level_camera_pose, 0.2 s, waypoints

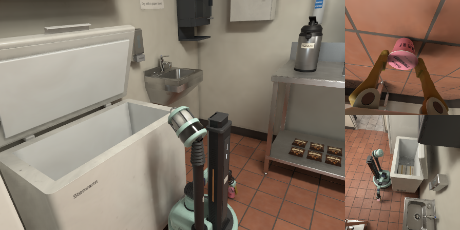R 378 1277 1422, 24 94 25, -72 0 70, 63. Camera 1356, -3 40 92, 100 6 0
R595819606524594525428500570063

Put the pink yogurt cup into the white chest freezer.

R593810604524594525428500570054
